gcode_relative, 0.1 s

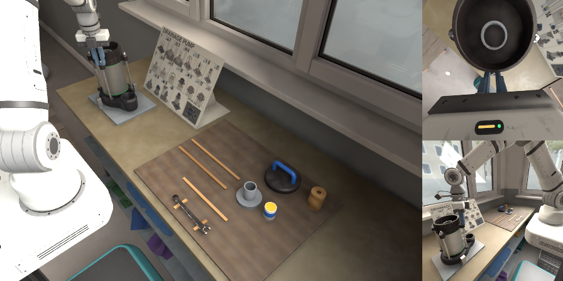R 433 437 237, 1 1 -100, 79 -61 0, 12. Base. Camera 45 -650 809, 49 55 -68, 74 -67 -1

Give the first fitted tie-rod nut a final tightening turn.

G91 G1 X0.0 Y0.0 Z0.0 A0.2 B0.2 C-5.4 S7.1
